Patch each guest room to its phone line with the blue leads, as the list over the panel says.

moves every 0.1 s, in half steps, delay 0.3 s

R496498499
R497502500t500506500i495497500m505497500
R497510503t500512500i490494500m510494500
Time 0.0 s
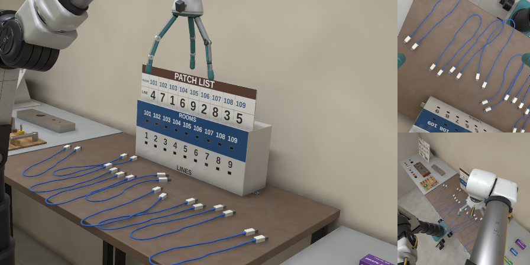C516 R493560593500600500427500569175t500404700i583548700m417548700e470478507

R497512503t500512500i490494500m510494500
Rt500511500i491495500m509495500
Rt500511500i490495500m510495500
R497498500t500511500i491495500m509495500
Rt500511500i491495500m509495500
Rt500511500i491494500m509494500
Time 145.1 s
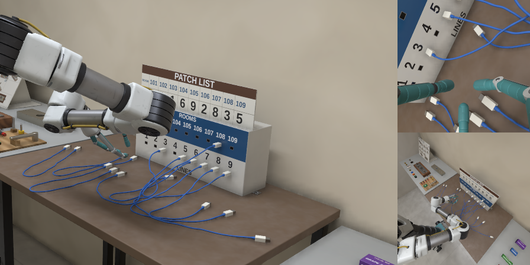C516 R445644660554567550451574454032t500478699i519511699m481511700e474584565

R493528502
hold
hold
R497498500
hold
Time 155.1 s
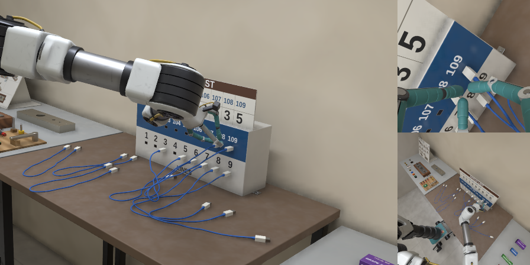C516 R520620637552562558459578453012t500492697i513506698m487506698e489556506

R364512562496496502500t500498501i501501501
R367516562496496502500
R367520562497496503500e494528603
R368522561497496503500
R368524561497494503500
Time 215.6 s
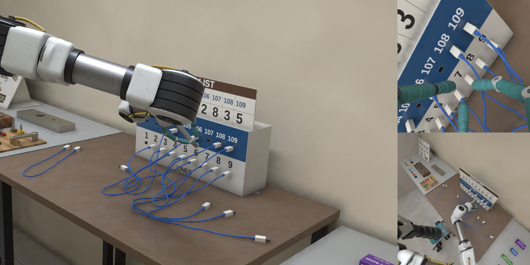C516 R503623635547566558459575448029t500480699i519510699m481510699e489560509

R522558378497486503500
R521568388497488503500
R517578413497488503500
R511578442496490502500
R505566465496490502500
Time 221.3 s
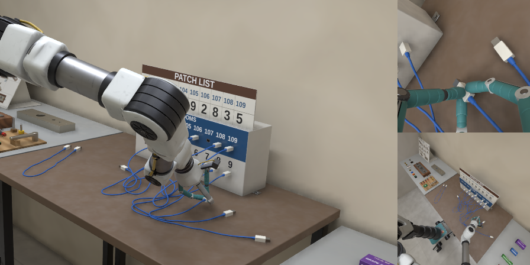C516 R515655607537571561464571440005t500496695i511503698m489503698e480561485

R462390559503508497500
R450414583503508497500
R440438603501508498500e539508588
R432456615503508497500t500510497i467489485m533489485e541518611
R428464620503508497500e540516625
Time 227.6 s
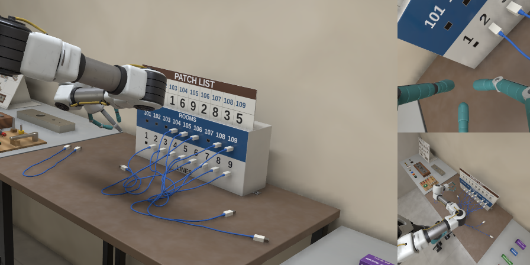C516 R431633699536567565470574440031t500478700i519511700m481510700e466574585

R391560558497484503500
R393562555497484503500
R408558549499484502500
R423554541499486502500
R446544528499488502500
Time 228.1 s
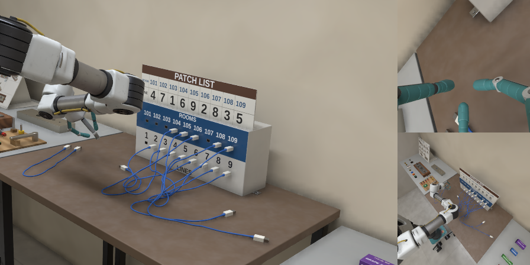C516 R409645711527569567475572435031t500478700i519511700m481510700e451580597

R463534517499490502500
R480520509
hold
R497502500
hold
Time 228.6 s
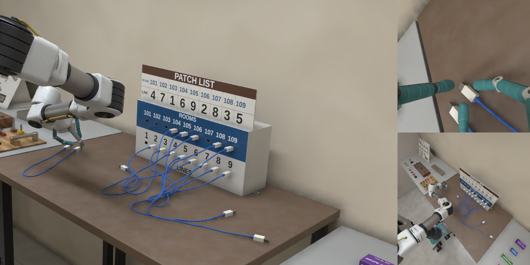C516 R394656719520570568480571432031t500478700i519511700m481510700e438585603

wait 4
R498500499
hold
hold
R501504506
R501510511498498499500
R501516511
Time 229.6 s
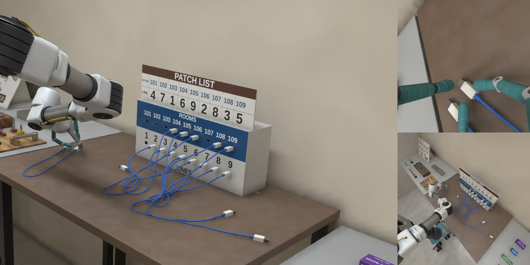C516 R393658720519571568481571432031t500478700i519511700m481510700e438586603

R500518510
R499516504
R499512502
hold
hold
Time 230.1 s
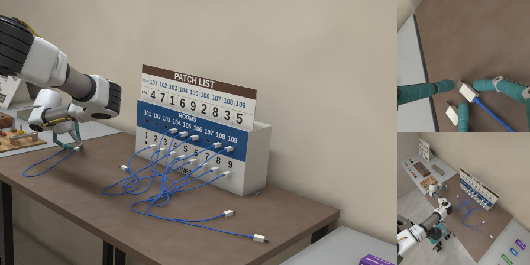C516 R394660721519571568482570431031t500478700i519511700m481510700e436586604

Rm500501500
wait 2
R497502500499500502500t500506500i495498500m506498500
R497504500t500512500i490495500m510495500
Rt500504499i495497499m506498499
Rt500512495i485492494m515492494
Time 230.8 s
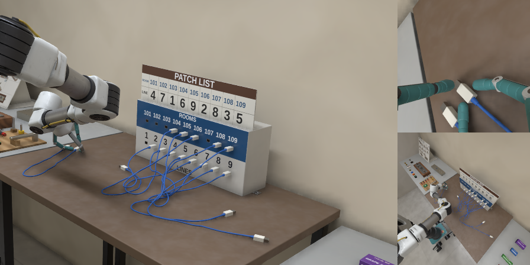C516 R394662722519571568482571431030t500479700i519510699m481510700e435587604

Rt500518492i475487488m525487488
Rt500522491i469484485m530484485
Rt500515494i469486485m531486485
hold
Rt500513495m531487485
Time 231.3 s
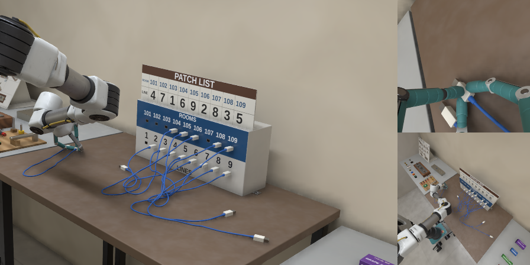C516 R393662722518571568481570431006t500495695i511503698m489503698e435587603

R498492499t500512495i469487485
R498480499
R500456500503504500500
R501430498503508500500t500512496i468488485m532488485
R519410490504516498500
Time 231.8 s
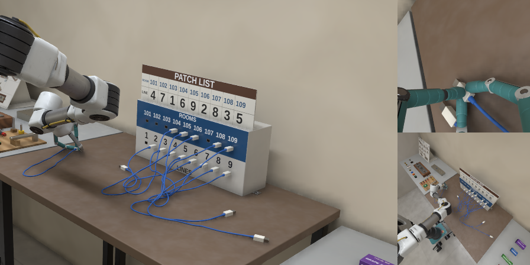C516 R393662722518571568481570431005t500496695i511503698m489503698e435587603

R543402476503520497500
R576414461503524497500
R604440448503524497500e575472465
R619464442504524498500t500511496m533488484e579482453
R627480438504524498500i467489484m534489484
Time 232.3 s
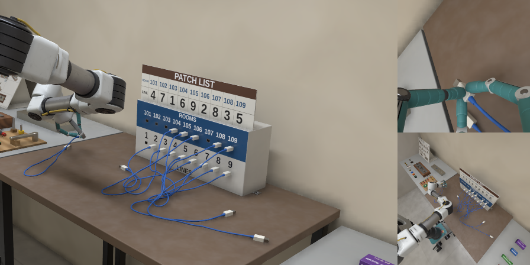C516 R398647720524570567476572434005t500497695i511503698m489503698e439582604

R629486437504526498500t500507497i466490484
R629490437503526497500m535490484
R628496441503526497500t500506498i465491484m535491484
R627504451503524497500
R615518467503524497500m535492484
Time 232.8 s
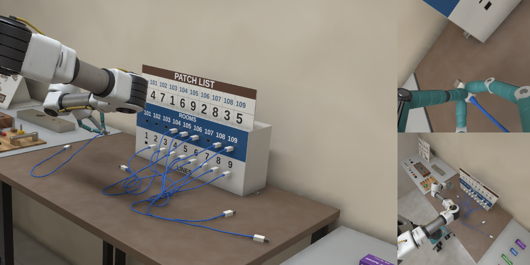C516 R424641708536568564466573441002t500500694i511502698m489502698e455578595

R594532489503522497500t500505498i465492484
R566540505503520497500
R541538516503516497500m535492484
R520526514t500504499m535493484
Ri465493484
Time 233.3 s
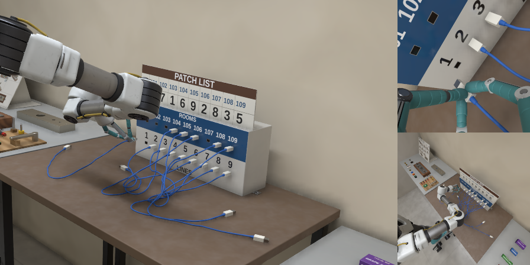C516 R448643700548566558458575449002t500500694i511503698m489503698e465579584

Rt500503499
R497500500m535493484
hold
Rt500502500m535494484
Ri465494484
Rm536494484
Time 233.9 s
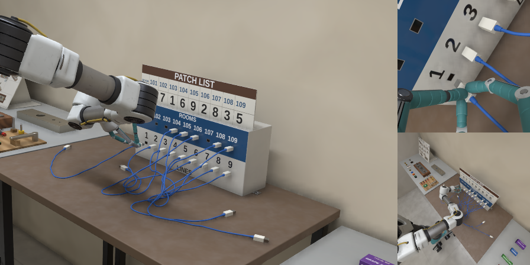C516 R453648701551565556456576452002t500500694i511503698m489503698e462582585

R500496503t500501500
R505494507503500500500
R508492512i464494484
R510494513m536495483
R510494513501500498500t500500501
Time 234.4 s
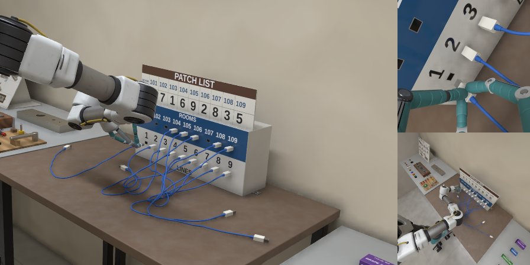C516 R453648702551565556456576452003t500499695i511503698m489503698e462582585

R510496513501500498500i464495484
R511496514m537495483
R511496514t500499500
R511496512
R510498510
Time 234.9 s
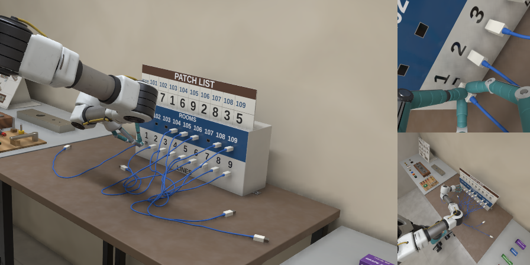C516 R455647704552564557457577453003t500499695i511503698m490503698e462582586

hold
hold
R505498504501502498500
hold
hold
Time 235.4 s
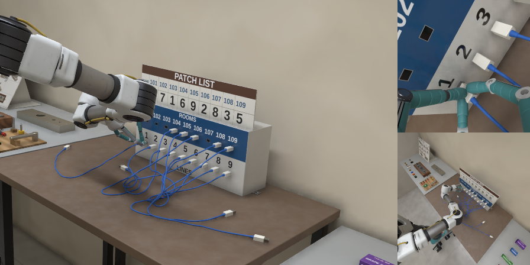C516 R457647706551564557457577453004t500498695i511504698m490504698e462581586

hold
R502500501i482495493m518495493
R499500502500500500500i500500501m500500501
R497502497t500499500i501500500m499500500
R492504494t500498500i501501500m499501500
R486506486501500498500t500497500i501501499m499501499
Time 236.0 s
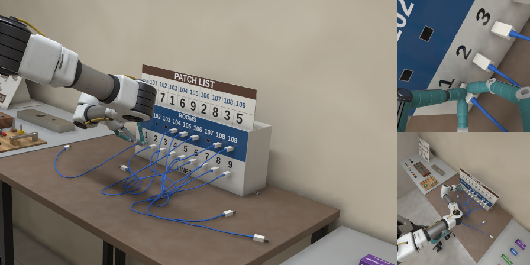C516 R457647706552564557457577454004t500498695i511504698m489504698e461582586

R480506481t500497500i502502500m499502500
R478506480504500495500t500489502i505505500m495505500
R480504484504500495500t500488503i505504501m495504501
R486504489t500489503i502503501m497503501
Rt500494502
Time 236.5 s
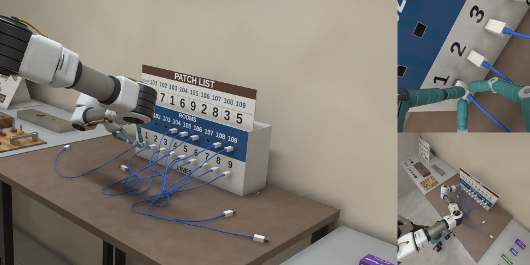C516 R455648704552563557457577454012t500494695i514506698m486506698e462583586

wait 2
Rt500499500
hold
Rt500504500i494496501m507496501
hold
Ri493496500m508496500
Ri492496499m507496499
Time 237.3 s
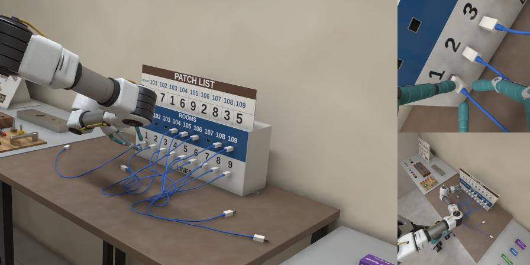C516 R453649702553561558458579455028t500480699i517510699m482510699e461584585

hold
hold
Ri495497499m505497499
Ri493496499m508496498
Ri491495498m510495498
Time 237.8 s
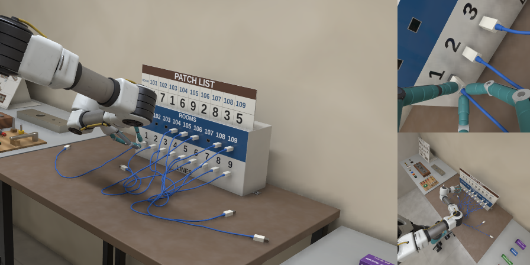C516 R453649702553561558458579455010t500484699i508505700m492505700e461584585

Ri489495497m511495497
Ri488496496m512496496
Ri487497495m513497495
hold
hold
R503496505501500498500
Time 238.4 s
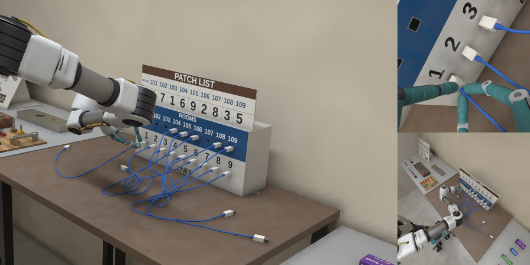C516 R453649702553562558458579455008t500484699i507503700m493503700e461584585

R510494510503500497500
R514492514505500494500
R520490516506502492500
R523490519508502491500i498498499m502498499
R525490520510502490500i497495498m504495497
R522492518i496493498m506491497
hold
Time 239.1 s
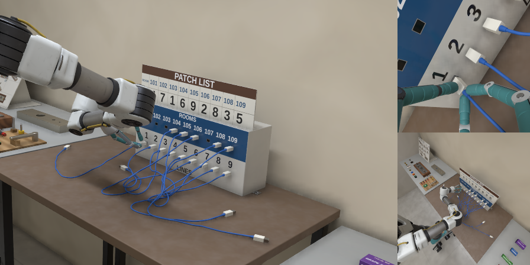C516 R454648703554559559460581456012t500484699i507507700m492507701e461584585

Ri495493498m506491497
Rm505493498
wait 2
R502498501495500503500i498496499m503496499
R492500494491500508500i500499500m500499500
R484494487490500510500t500499500i501500500m499500500e510484500
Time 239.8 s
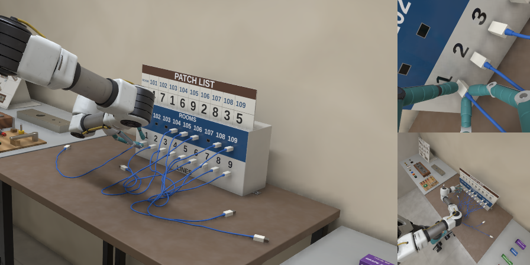C516 R456647705556556561462583459015t500484699i508509700m491510700e460585585

R480484481493498505500t500498500i502502500m499502500
R474466471496490502500t500497500i503502500m498502500
R475450464497480500500t500493500i509504500m492503500
R481436454496466502500i509502499m492502499
R486426447494458501500t500498500m494501499
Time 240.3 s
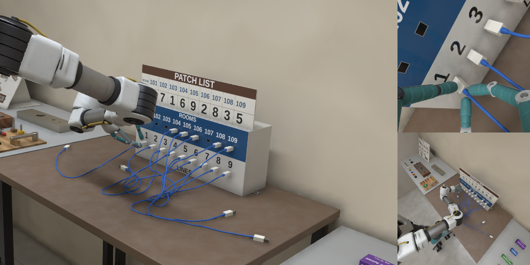C516 R454647703553561559459579455017t500483699i510510700m490510700e462583585

R494420441494452501500i502499500m497499500
R499418438494450501500m499499500
R505424434493448502500i500499500
R505438427493448502500
R505470421493448502500
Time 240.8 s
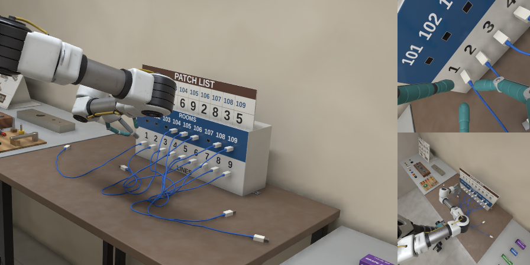C516 R450634693537563568471578444032t500478699i519512699m481511700e474574574

R504506419494450501500
R505540427494450501500
R506566438494450501500
R505580455493448502500
R505586468493448502500
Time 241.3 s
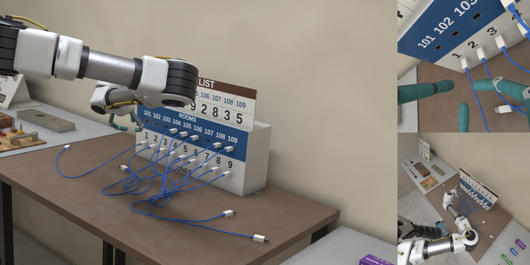C516 R450627678511566574493575434031t500478699i519511699m481511699e487561551

R504580480493452502500
R504568485494456501500
R503550490496462502500
R503534493497470500500
R501518496497480500500
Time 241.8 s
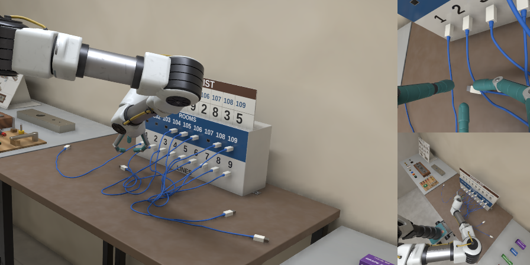C516 R449643670484570570516572432031t500478699i519511699m481511699e490558541

R500508497
hold
hold
R497498500
hold
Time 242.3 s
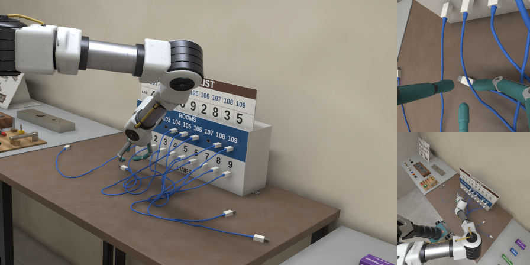C516 R449649669472571565528571435031t500478699i519511699m481511699e490549546

hold
hold
R496498502
hold
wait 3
R487502503t500505500i496497500m505497500
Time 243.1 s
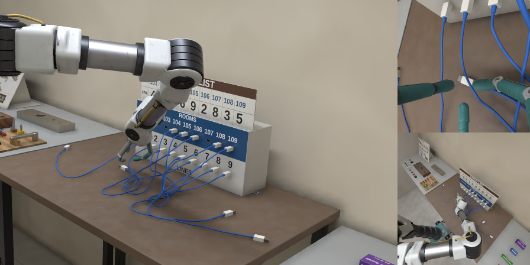C516 R449649669472571565528571435031t500478699i519511699m481511699e490549547

R477508507t500511500i491495500m509494500
R461516513500498500500t500511500i490494500m510494500
R456520516t500503499i495497498m505497498
R462524518t500511496i486492494m515492494
R475526521t500501500i499500500m501499500
R486536527t500508498i490495497m510494497
R492540532t500509497i489494496m511494495
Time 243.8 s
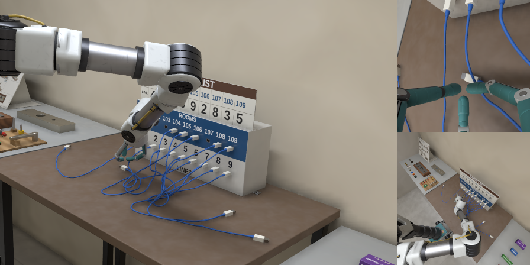C516 R445652670472571565528571435008t500489699i509505699m491505699e489553549

R505534532t500499501i500500501m500500501
R517518527t500507498i490495496m511494496
R520504516t500498502i503502502m497502502
R514498509t500498501
R505494504
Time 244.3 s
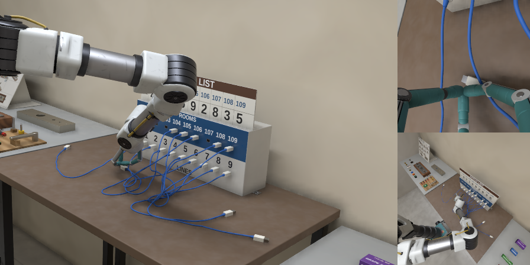C516 R442659676471571565528571435000t500493698i505503698m495502698e487559555

R500492500
hold
hold
hold
hold
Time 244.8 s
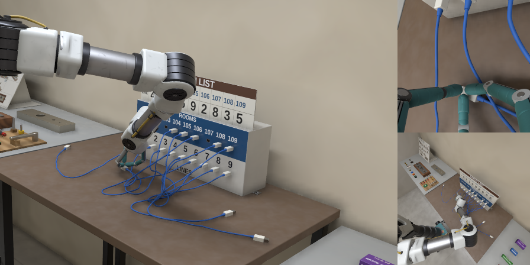C516 R445659678472571565528571435005t500491699i507504699m493504699e486558557

Rt500494500i505503500m495503500
R499496502t500489500i509505500m491506500
R499498502
R497500503i505503500m495503500
R496506502
R496512502
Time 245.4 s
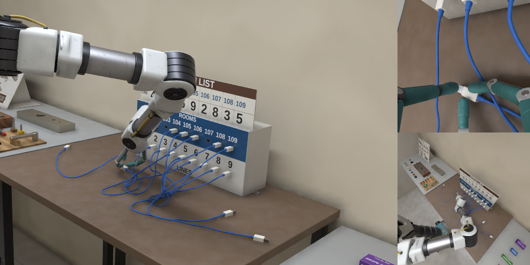C516 R445659678472571565528571435020t500483699i514508699m486508699e486558557

R497514500
R497512500
R497510500
hold
R496502499
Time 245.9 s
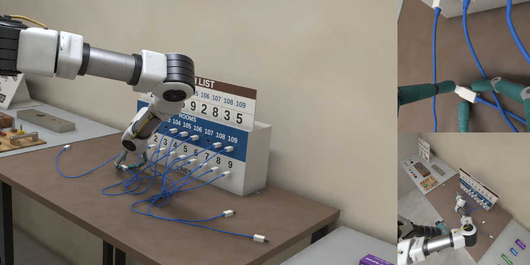C516 R445661679472571565528571435026t500480699i517509699m483510700e486559558

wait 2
R497498503t500505500i495499500m504498500
Rt500510500i491496500
R498500506t500505500i496499500m504498500
Rt500505500i500501500m500501500
Rt500504499i493497498m508497498
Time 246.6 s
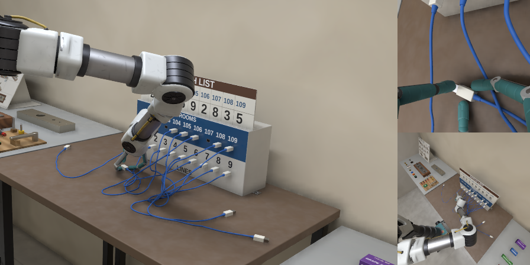C516 R445662679472571565528571435024t500482699i516508699m484508699e486560558

Rt500511496i483491494m516492494
Rt500517493i475486489m525486489
Rt500517493i473487488m527486488
Rt500514494
hold
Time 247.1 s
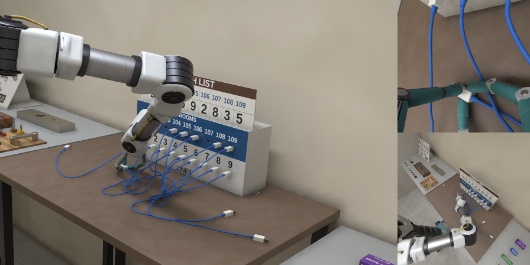C516 R445662679472571565528571435010t500493698i511504699m487505699e485560559

R498496499
R496492499
R493482499501506498500
R488470498501516498500
R486456499503528500500
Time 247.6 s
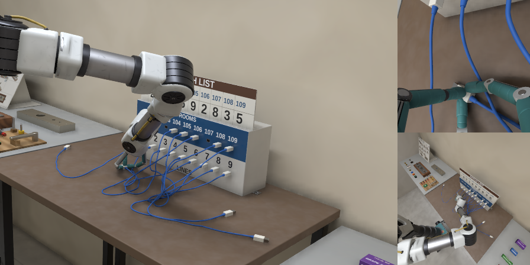C516 R445662679472571565528571435005t500497696i510503699m488504699e485560558

R484442497503538500500
R483434502503544500500e497558456
R483428505503548500500e493548474
R485428506503548500500e491538492
R485428509503548500500e490526510
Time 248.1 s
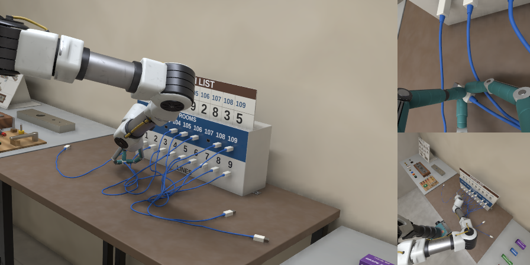C516 R444656679480570568520571433005t500497696i510503699m488504699e486565553

R486428511504548498500
R486430514504548498500
R486428520504548498500
R491430524503546500500t500509497i473489488m527489488
R493434531503546500500
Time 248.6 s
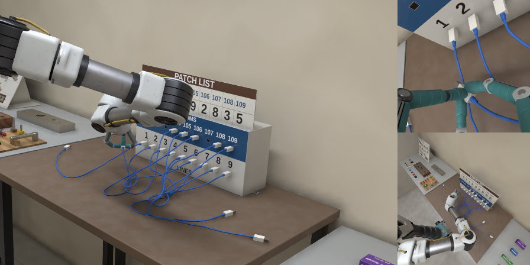C516 R443642681504569572497572431003t500499695i510502699m488503699e484573552

R498440537503548500500
R505452545503548500500i473490488m527490488
R513468554503548500500t500508497i474491489m526491489
R520484560503546500500
R525496561504546498500t500507497i475492489m526492489
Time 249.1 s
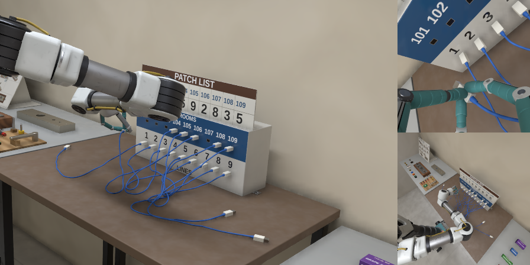C516 R443629686527568569475574437003t500499695i510502699m488503699e479574565

R524504556503544500500m525492490
R522506546501542498500t500506498
R518506535501536498500
R514504524501528498500
R509502515501518498500
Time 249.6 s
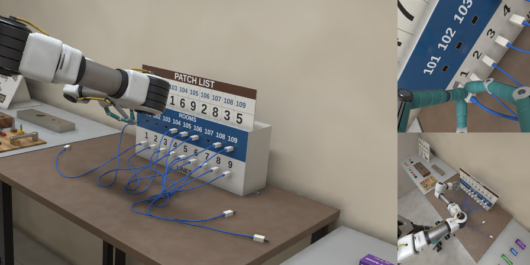C516 R449625697548566558456575450003t500500695i510502699m488503699e468575582

hold
Ri475493490m525493490
hold
hold
R501496506501494498500
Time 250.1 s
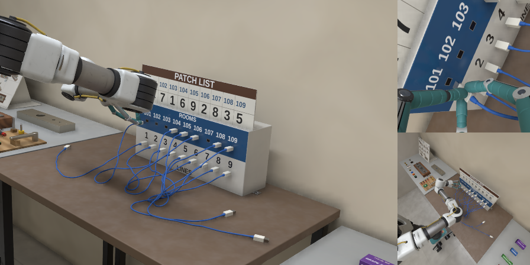C516 R453626701558566548448575459003t500499695i510502699m488503699e461577590

R504494511501492498500t500505498i475494490
R507494513501490498500
R507494513i475495490m524494490
R510496513501496498500
R511496514i474494489m525494490
